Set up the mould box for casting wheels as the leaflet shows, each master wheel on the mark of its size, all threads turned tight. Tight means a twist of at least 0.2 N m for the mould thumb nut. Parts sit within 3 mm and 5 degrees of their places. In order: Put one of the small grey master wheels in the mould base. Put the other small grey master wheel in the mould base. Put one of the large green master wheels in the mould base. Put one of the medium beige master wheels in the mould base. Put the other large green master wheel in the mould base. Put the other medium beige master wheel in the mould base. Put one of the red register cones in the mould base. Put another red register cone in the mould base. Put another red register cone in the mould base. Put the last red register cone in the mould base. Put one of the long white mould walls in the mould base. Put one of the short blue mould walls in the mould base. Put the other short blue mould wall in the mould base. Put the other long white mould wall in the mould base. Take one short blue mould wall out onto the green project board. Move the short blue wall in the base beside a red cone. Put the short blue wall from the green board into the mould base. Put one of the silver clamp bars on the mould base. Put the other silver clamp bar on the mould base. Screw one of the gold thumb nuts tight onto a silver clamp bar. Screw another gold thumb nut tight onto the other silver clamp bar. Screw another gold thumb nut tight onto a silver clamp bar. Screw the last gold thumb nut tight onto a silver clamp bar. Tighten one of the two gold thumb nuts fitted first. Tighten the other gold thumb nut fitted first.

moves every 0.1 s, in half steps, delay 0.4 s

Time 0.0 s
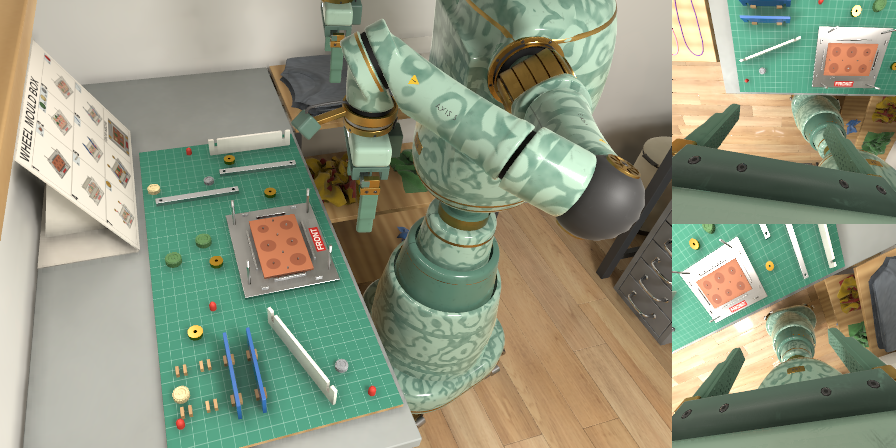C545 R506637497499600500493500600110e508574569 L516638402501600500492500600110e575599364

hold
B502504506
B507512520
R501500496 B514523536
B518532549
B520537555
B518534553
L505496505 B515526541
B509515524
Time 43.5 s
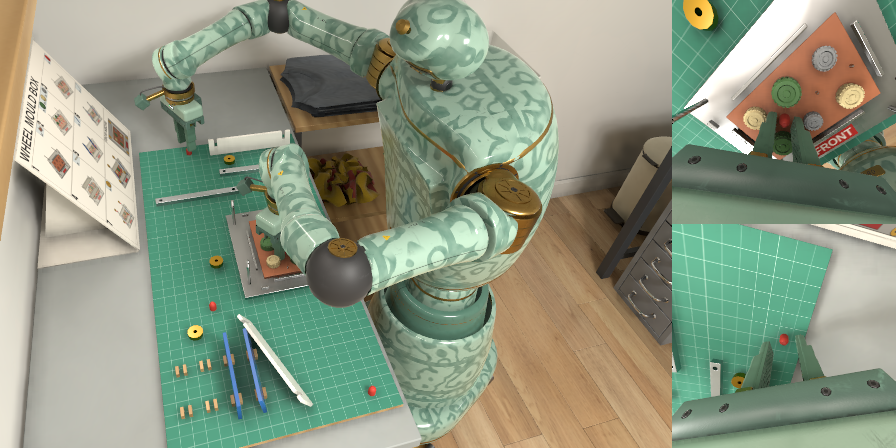C545 R424711526499600500434500576031e477648574 L488713444501600500562499578017e509647375

R500500500 L500480500
L504464499500500500514
L509466487
L519478470500502500500
L533486439
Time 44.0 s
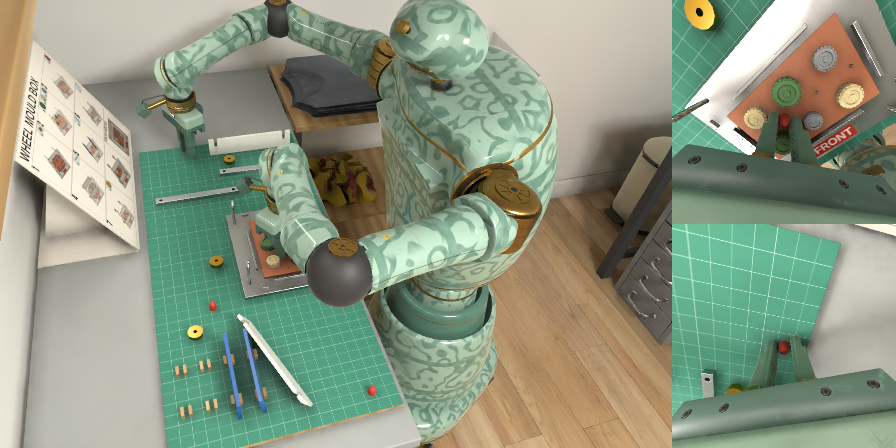C545 R423716526500600500435500576012e476650574 L488712444501600500562499579017e510645375

R502496499 L547486415500502500500
R502486499 L559490395500504500500
R507474494 L563496388
R529464469500508500500 L564500385500504500500
R555462442502514499500 L564500385498504499500
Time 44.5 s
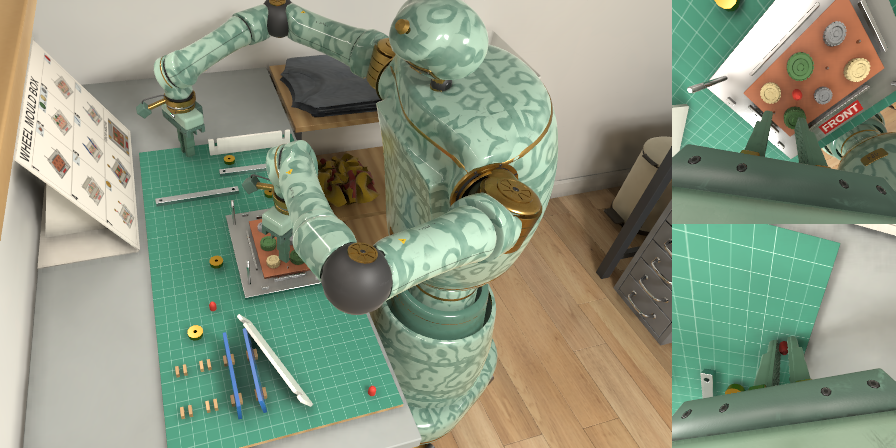C545 R423716526500600500435500576012e477650574 L494706432500600501563499578031e518641364

R574470420502520499500 L566500385498504499500
R584482411499522498500e489468474 L566500385498504499500
R588492406499522498500e484468463 L564500385498504499500
R590498405499522498500 L565502387498504499500
R590500405499524498500 L562514392499504498500
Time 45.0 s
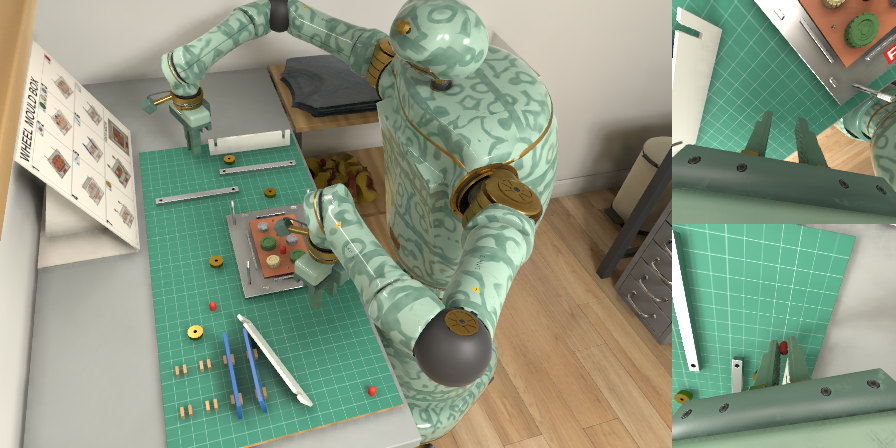C545 R433708516499600500442499581012e476645573 L510705403500600501566499575031e550645342

R588500404499524498500 L556524402
R588500404499524498500 L542524426497502497500
R588500404498524501500 L526518451
R586500406498524501500 L512510476
R582500413498522499500
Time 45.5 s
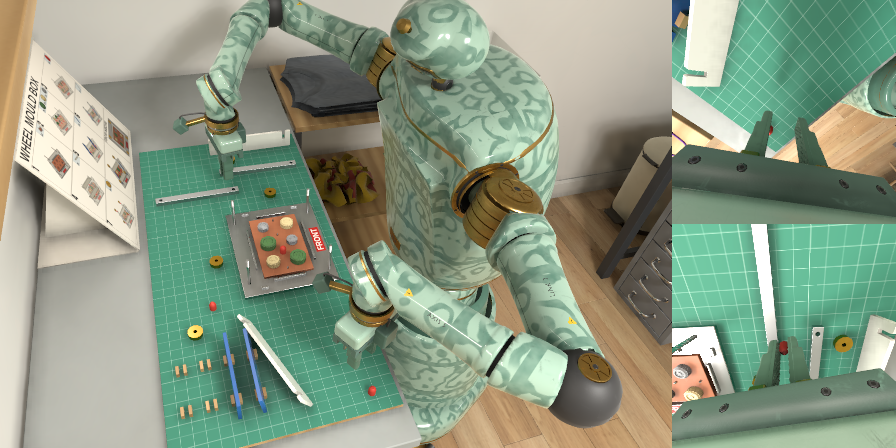C545 R455707491499600501460499592012e471637560 L525708376500600502568499573031e588653338

R563504433499516498500
R542508455499510498500
R521506478498506499500
hold
hold
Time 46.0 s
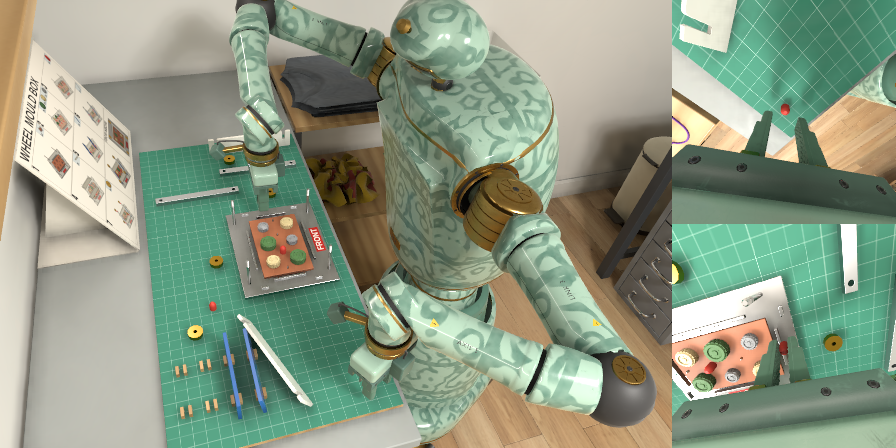C545 R476708469499600501478499598012e468630536 L529710369501600500569499573031e595655339

hold
R500502500
R498506501
R499508502
R501510502
R500510500
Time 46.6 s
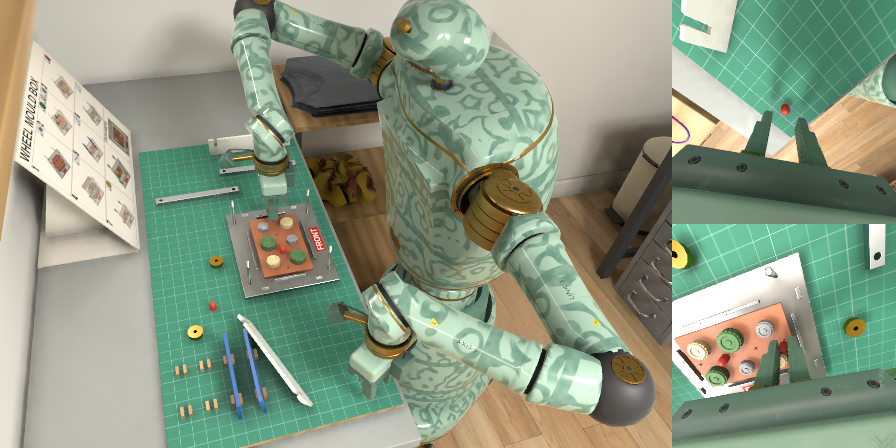C545 R478709466500600500481500598012e467630533 L528710369501600500569499573031e594655339

R500508500
R500508500
R501508502
R500506500
hold
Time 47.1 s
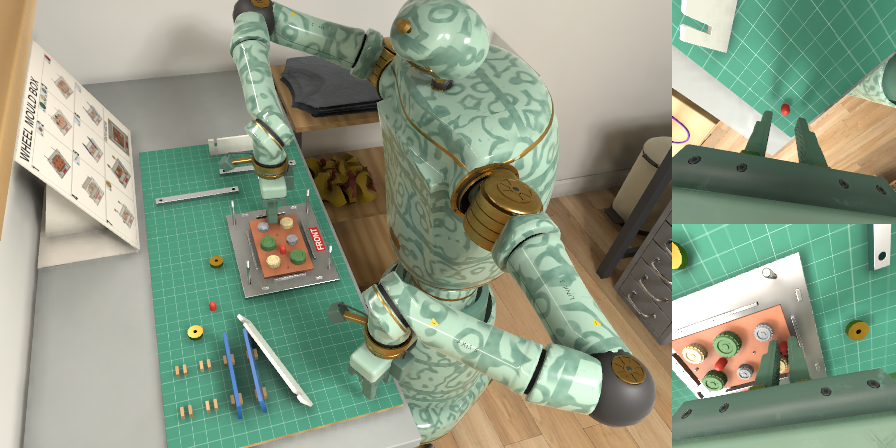C545 R478711466500600500481500598012e467632533 L528710369501600500569499573031e594655339

hold
R500502500500500500510 L501510502501500502500
R500500500500500500504 L501520502501502502500
L501528502
L500528500
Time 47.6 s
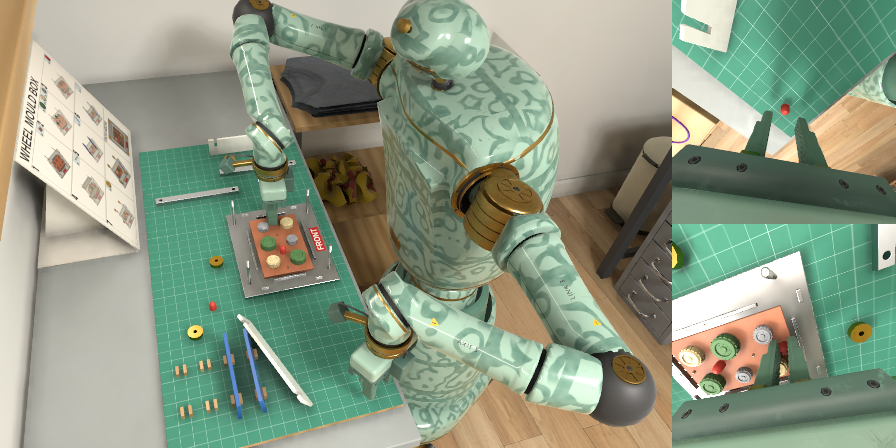C545 R478712466500600500481500598012e467632533 L529710369501600500569499573031e594655339

L502520499
R502496501 L502508499500500500469
R502480501
R501464502500500500508
R498468515
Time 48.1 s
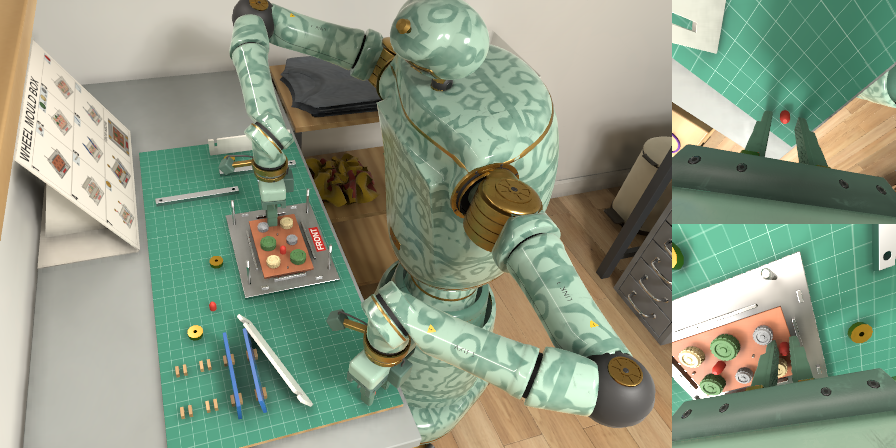C545 R478712466500600500481500598016e467633533 L528716369500600501569500572031e595655339

R494480533500498500500
R491486565
R486484593500496500500 L501498502
R483488612 L501486502
R481492621502496499500 L498474507
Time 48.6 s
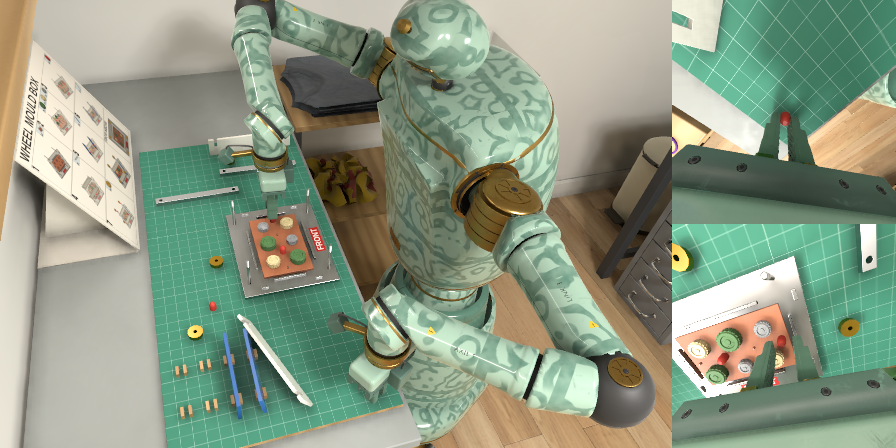C545 R478706469500600500480500598024e468629537 L529717369500600501569499572012e595655339

R482494625502496499500 L482466532500508500500
R483494627502494499500 L463464562500516500500
R480494626 L446470585500524500500
R480496626502496501500 L439482597500526500500
R483498619502496501500 L439492602500528500500e359474507
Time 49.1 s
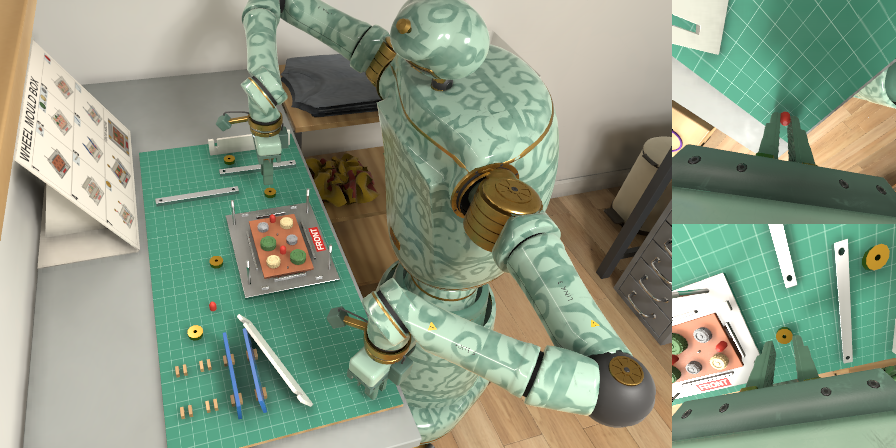C545 R473704497500600499477501597024e476631568 L527712372500600501571500571012e592655339

R484500608502496499500 L439498604502528501500e359474524
R489502582 L439498602502528501500
R491502552 L439500602502528501500
R497500526 L439500602502528501500
L439500602501528502500
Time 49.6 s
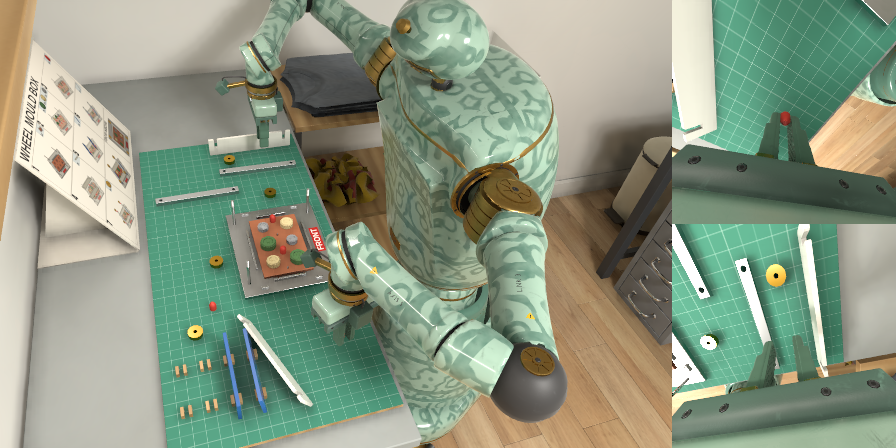C545 R468703528500600499473501596024e497643595 L512708396500600500585500553012e558649340

R501500502 L440500599501526502500
L444502592502524501500
R500500500500498500500 L457504570502520501500
L471502545501514502500
L487500520
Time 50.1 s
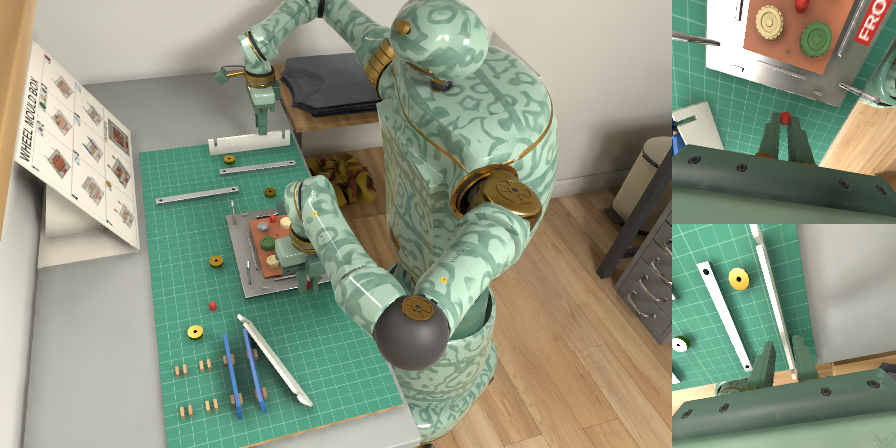C545 R467703535500600500473500596024e502647598 L497708422501600500595499530012e526646356

L495500505
L500500500
hold
hold
hold
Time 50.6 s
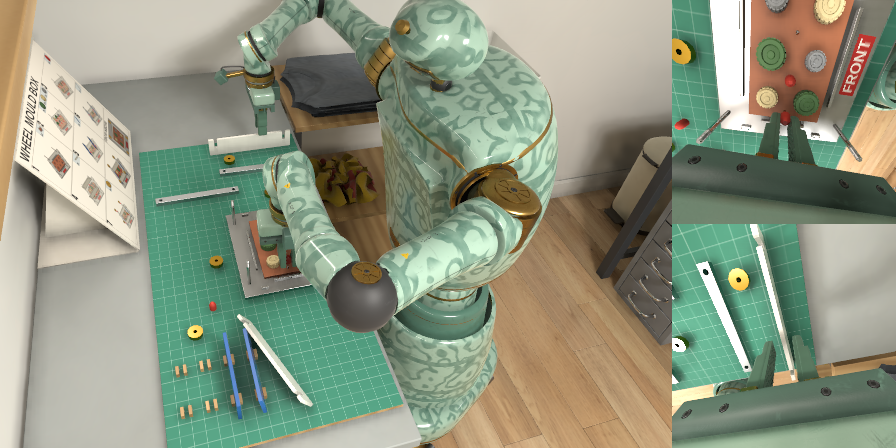C545 R467703535500600500472500596024e502647598 L490709433500600500598500520012e516647365

hold
L501500498
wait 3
L500504500
L502508499
L502512499
L502512499502500499500
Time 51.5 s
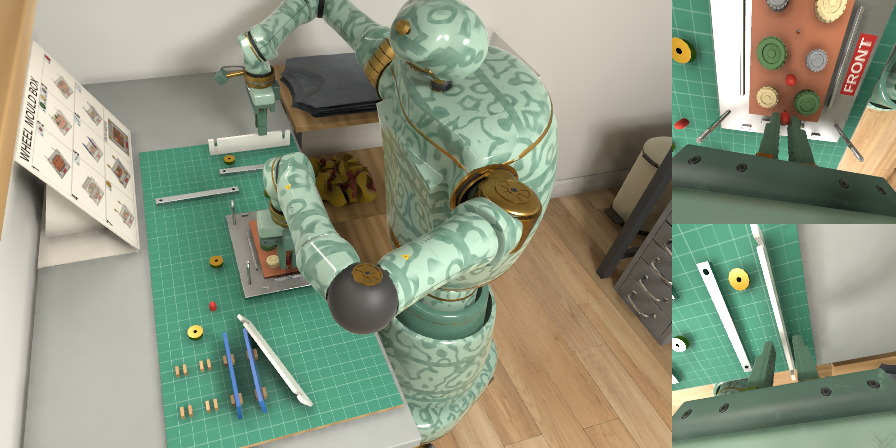C545 R467703535500600500472500596024e502647598 L490709433500600500598500520012e517647365

L500510500
L500508500500500500500
L502508499
L502508499
L502506499
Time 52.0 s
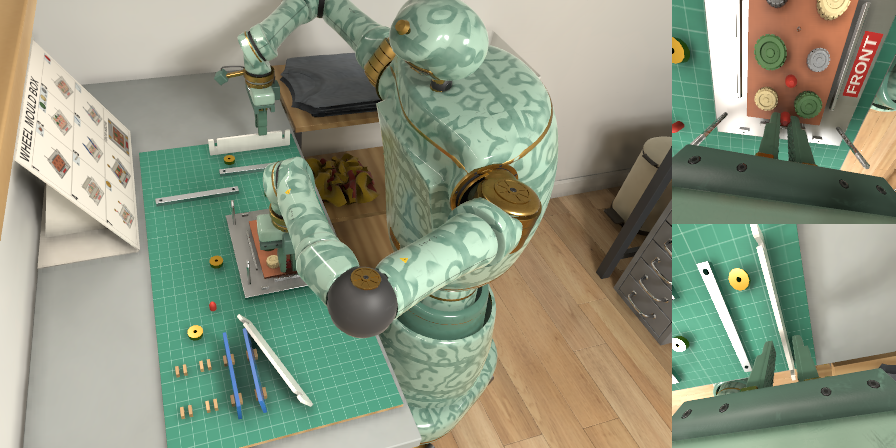C545 R467703535500600500472500596024e502647598 L490712432500600501598499520012e517649365

hold
hold
L500502500499500498510
L500502500500500500504
L500502500500500500500
hold
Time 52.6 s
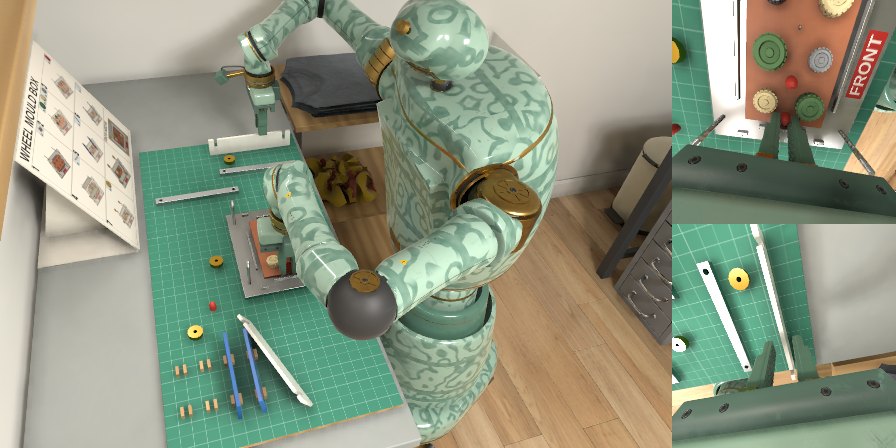C545 R467703535500600500472500596024e502647598 L490713432500600501598500520012e517650365

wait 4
L502488499
L502468499
L498458499500498500515
L490462494500496500500
L475458486500492500500
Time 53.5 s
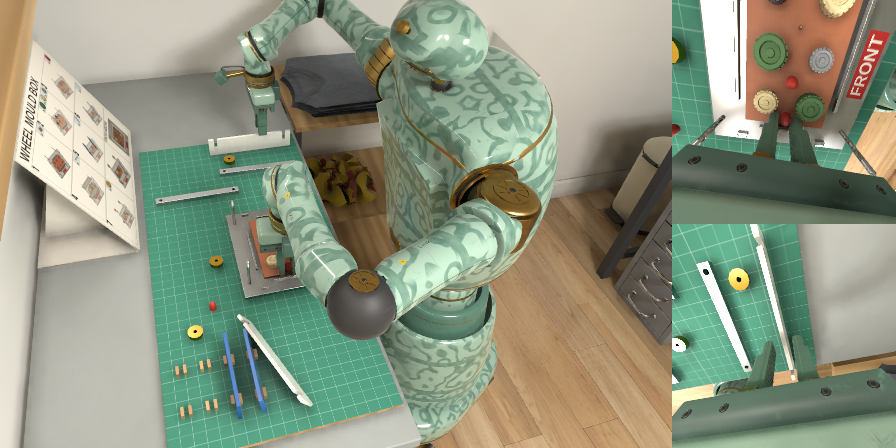C545 R467703535500600500472500596024e502647598 L490713432501600501598499520016e517650365

L460438474500486500500
L440430462500478500500
L420442451500470500500
L408474444500466500500
L406510443500466500500
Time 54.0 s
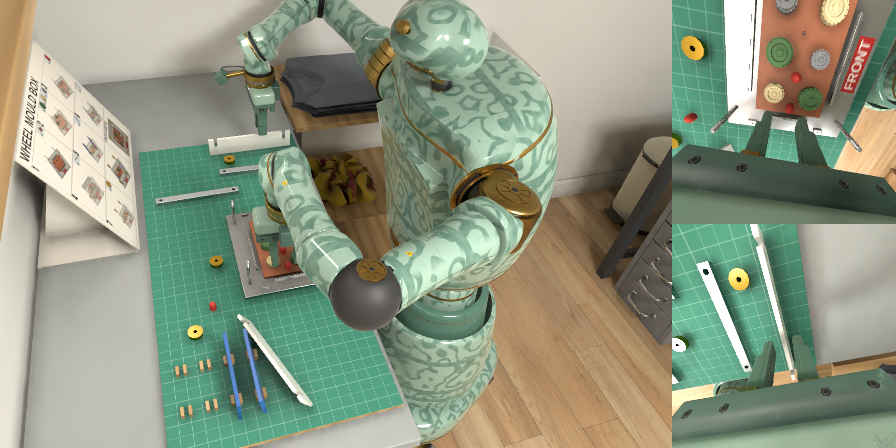C545 R467703535500600500472500596024e502647598 L486703430501600501597499524031e518641364

L417548448498470501500
L435580460499476502500
L455584471499482502500
L472562481499488502500
L485532492
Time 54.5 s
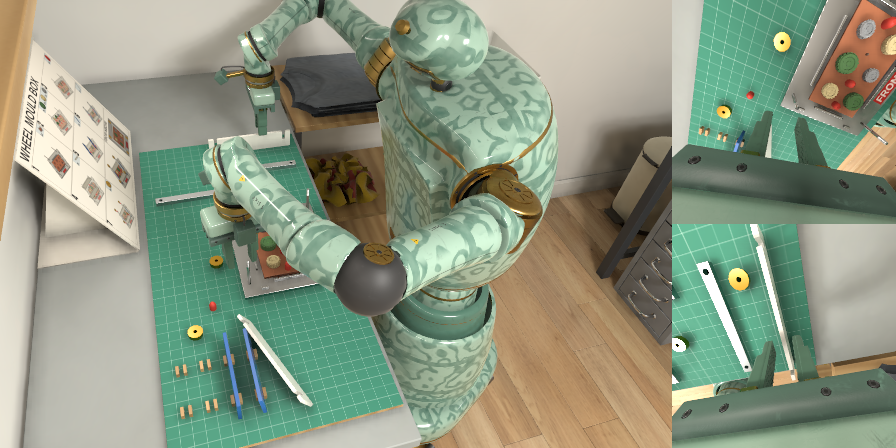C545 R467703535500600500472500596024e502647598 L465696417501600501587498549031e516641367

L495512497
hold
hold
hold
L502508499
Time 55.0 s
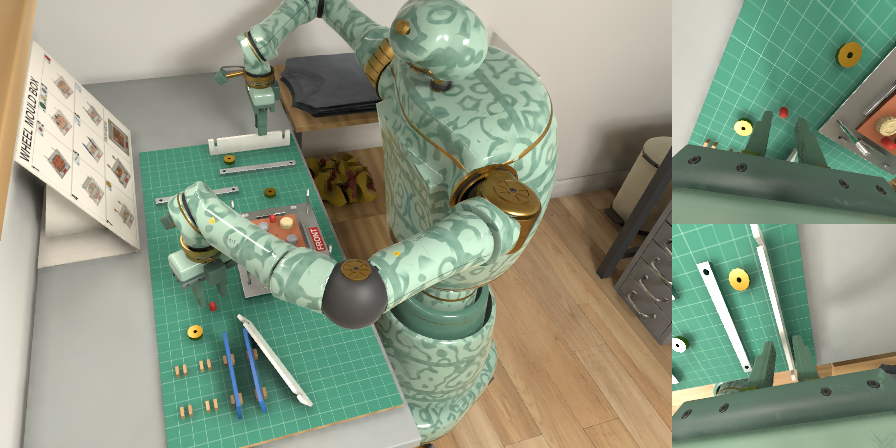C545 R467703535500600500472500596024e502647598 L455710412501600501581499559031e514649368

L502518499500498500500
L502528499
L500528500
L501520502
L501508502500500500469
L502502499
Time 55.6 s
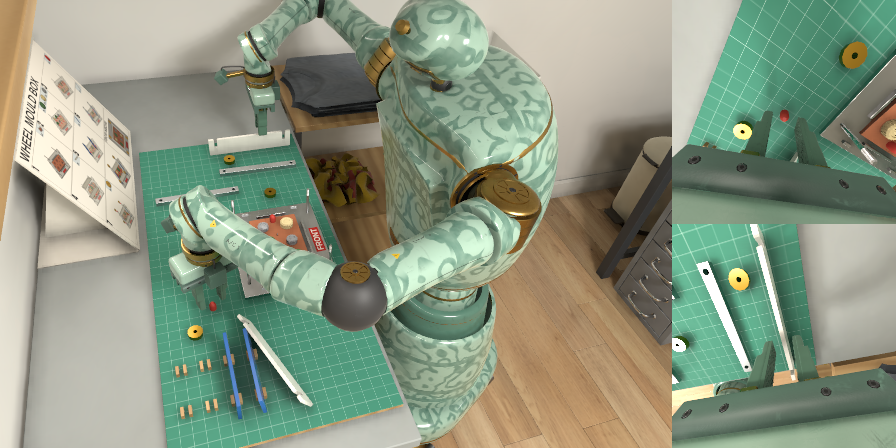C545 R467703535500600500472500596024e502647598 L456713412500600501580500560031e514651368

hold
hold
L500496500
L500488500
L504472505500502500500
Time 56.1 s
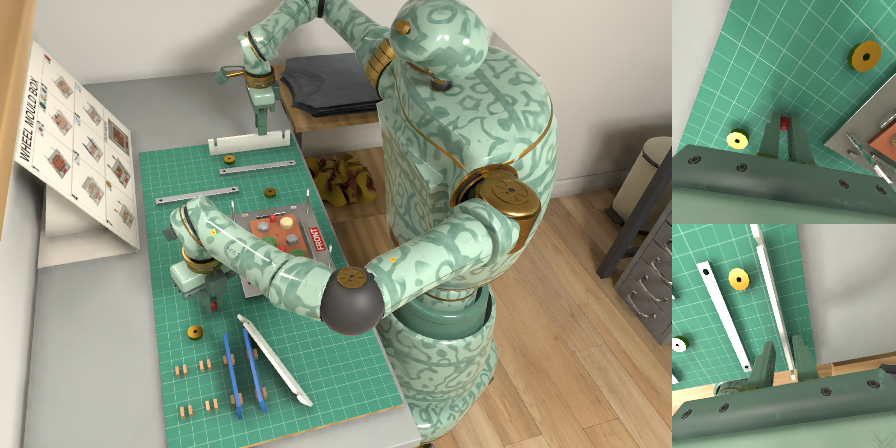C545 R467703535500600500472500596024e502647598 L456717412500600500580499560012e514653368

L515448523500508500500
L526428543500514500500
L537412558500518500500
L543412567500522500500
L551446581499528498500
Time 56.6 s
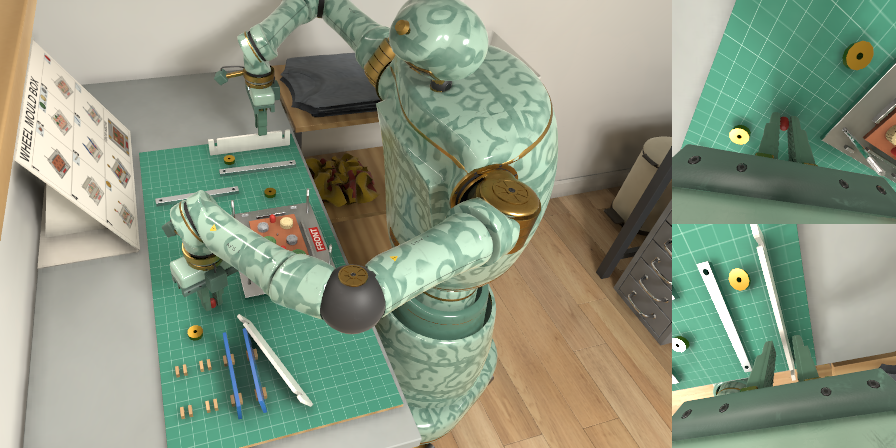C545 R467703535500600500472500596024e502647598 L456711413500600501581500558012e514650368

L556490592499532498500
L560528598501532498500
L560544598502532499500
L559548594502532499500
L555542587500530500500
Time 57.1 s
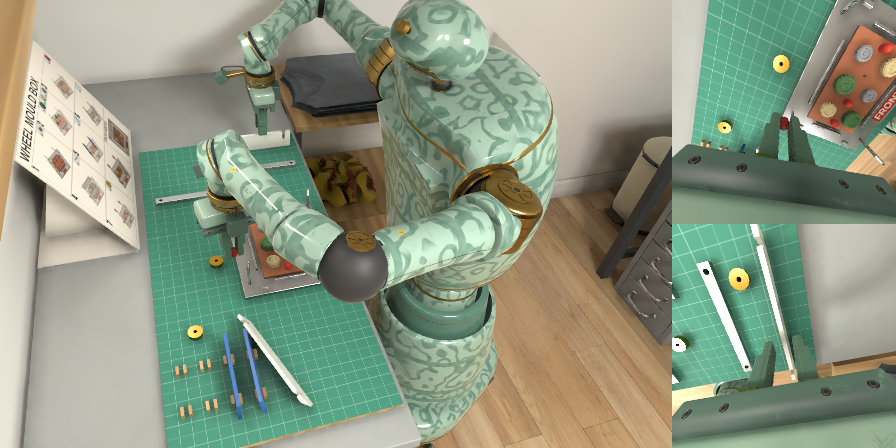C545 R467703535500600500472500596024e502647598 L468696432500600500592500539012e512639374

L541532566500522500500
L526522541502514499500
L511512518e494518510
Le499512502
hold
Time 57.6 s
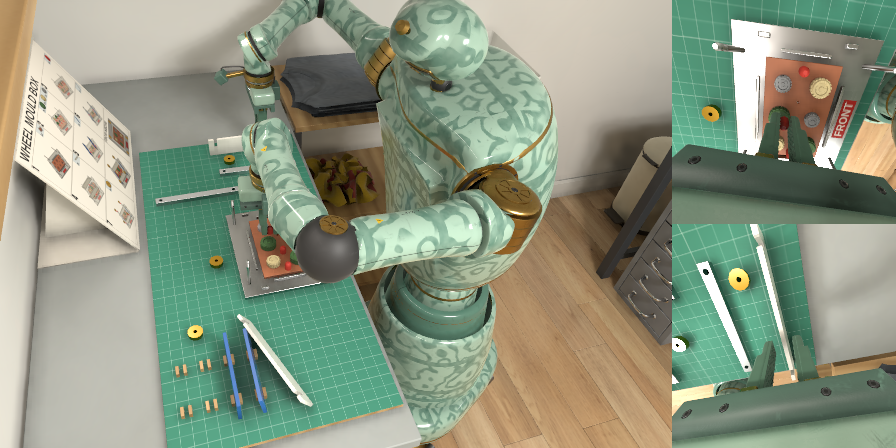C545 R467703535500600500472500596024e502647598 L482707454500600500599500514012e504645386

L502498499
L502500499
L500504500
L500508500499500502500
L502510501
L502510499
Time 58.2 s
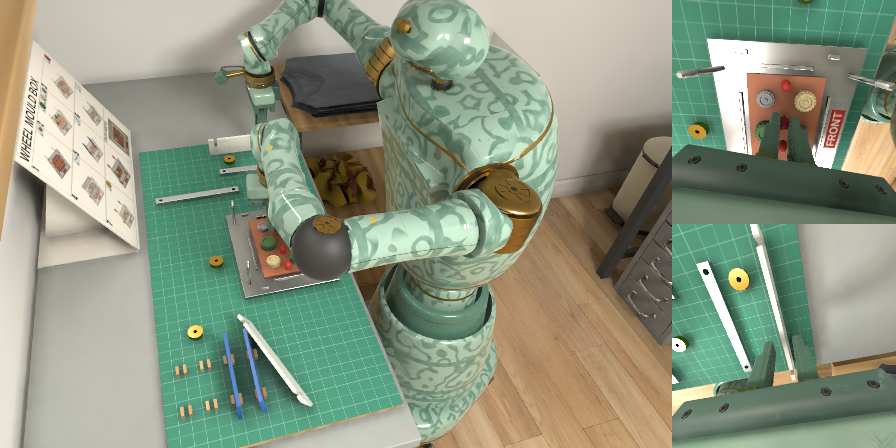C545 R467703535500600500472500596024e502646598 L483709457501600501599499511012e504647387

L502510499
L500510500
L500508500
L500508500
hold
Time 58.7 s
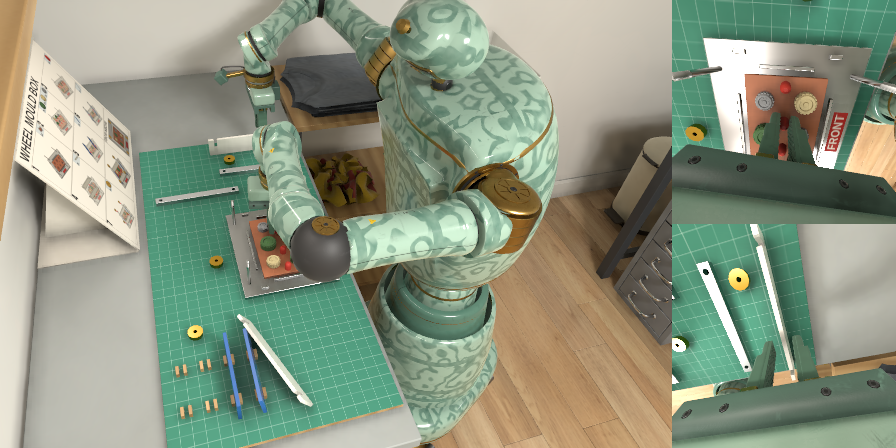C545 R467703535500600500472500596024e502646598 L483711457500600500599500511012e504649387

hold
hold
R502508499 L502500499500500500510
R502516499 L502500499500500500504
R501528502
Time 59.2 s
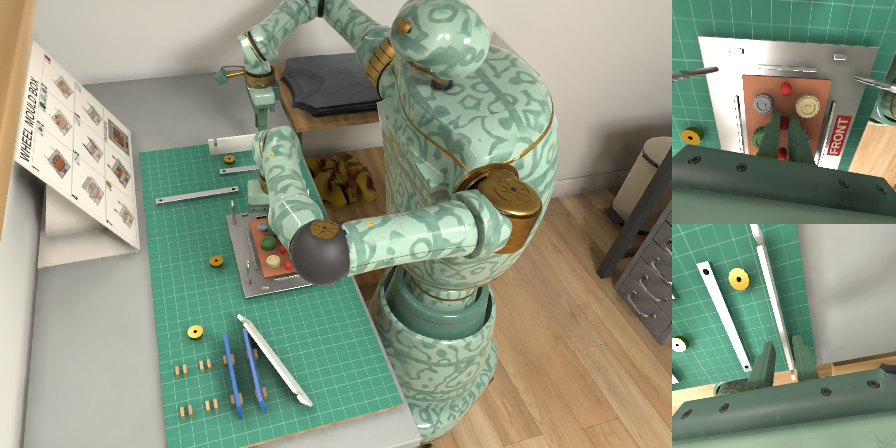C545 R467703535500600500472500596024e502646598 L483713457500600500599500511012e503650387

R501534502501502502500
R502526499
R502510499500500500476 L500496500
R500502500 L500478500
L501462498500500500508
